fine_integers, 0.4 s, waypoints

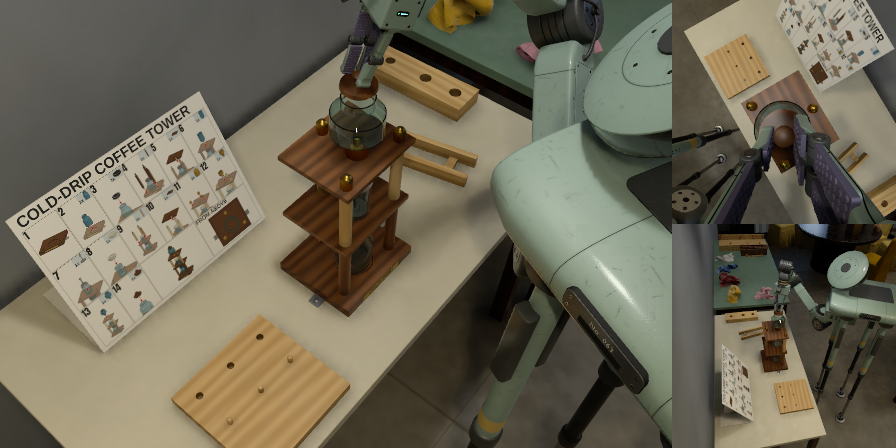R 507 198 492, 4 31 -95, 100 -10 1, 20. Base. Camera -215 581 1156, 56 -27 -78, -43 -91 0
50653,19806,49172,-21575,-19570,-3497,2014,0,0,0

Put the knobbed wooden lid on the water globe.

50501,19766,49087,-21547,-19531,-3417,914,27,-4,4
